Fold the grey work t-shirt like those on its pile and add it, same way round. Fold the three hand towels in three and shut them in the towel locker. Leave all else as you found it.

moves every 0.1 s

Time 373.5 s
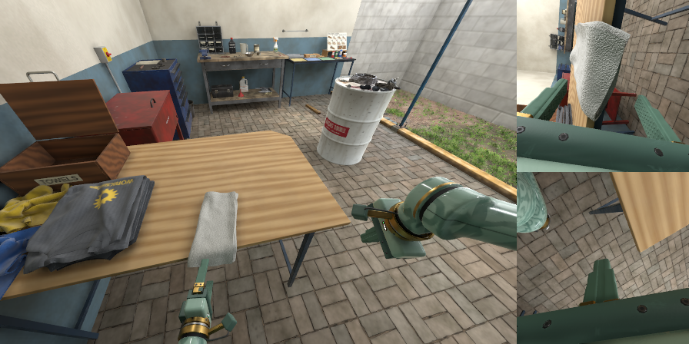C543 R568607301500597526501474597000e631554252 L460647297496525597501597475095e395605240 E500542

L498501522509500500500
L498499529508500501500
L498499529508500501500e506500517
L499498524507500500487
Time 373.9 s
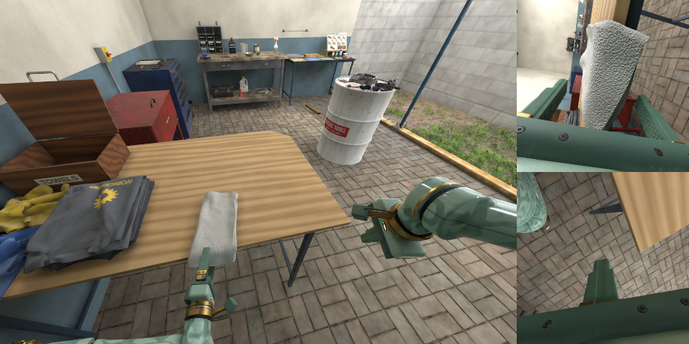C543 R568607301500597526501474597000e631554252 L459647309495512599500599488095e398606245 E500542

L499494514504500500500
L499491503502500500488
L500491493
L501492488500500500490
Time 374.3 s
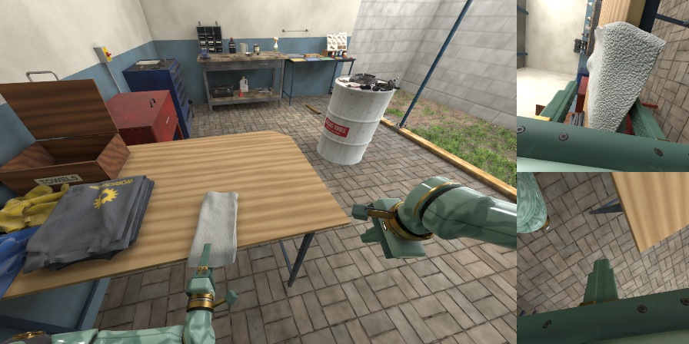C543 R568607301500597526501474597000e631554252 L459644311495508600501600492070e398606246 E500542

L501492488
L500492491500500500490
L500493496
L500494499
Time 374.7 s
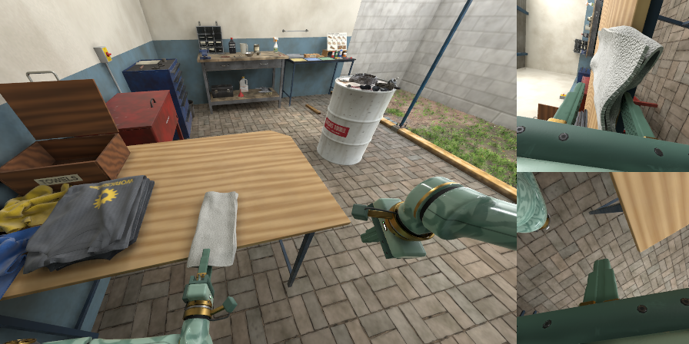C543 R568607301500597526501474597000e631554252 L459641307496509600501600491050e396605244 E500542

hold
L500498500
hold
hold
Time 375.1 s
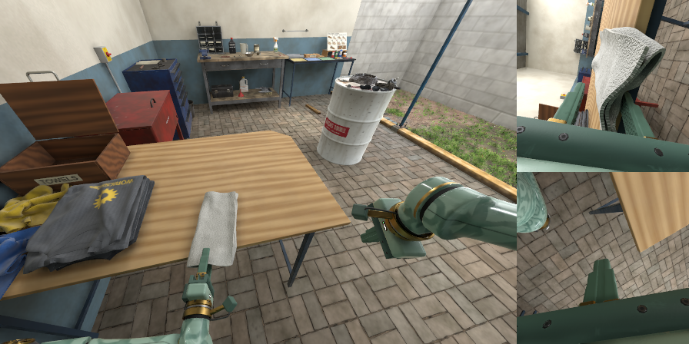C543 R568607301500597526501474597000e631554252 L459640307495508600501600492050e396605244 E500542

L500500496504500500497
L500500491508500501500
L501500489509500501500
L501499490509500500497
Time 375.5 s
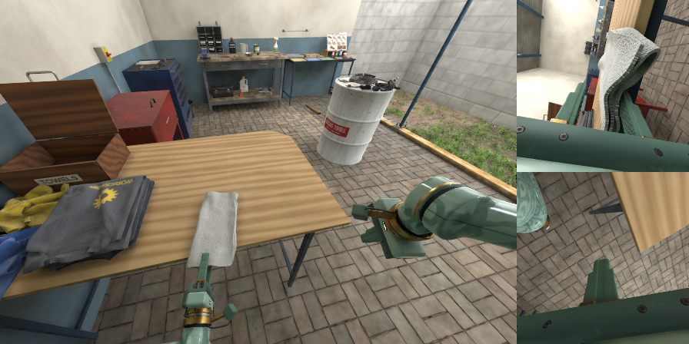C543 R568607301500597526501474597000e631554252 L460640304495498600500600502044e398607242 E500542

L501499494
hold
L500500499
hold
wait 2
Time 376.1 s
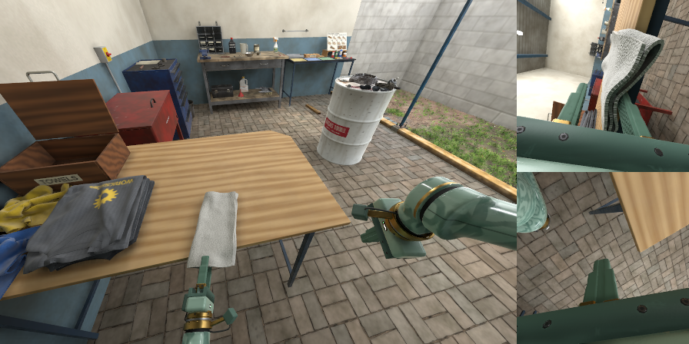C543 R568607301500597526501474597000e631554252 L460640303495495600500600505044e399607241 E500542

L500502503499500500495
L499503506
L499504508497500500495
L500505507496500500500
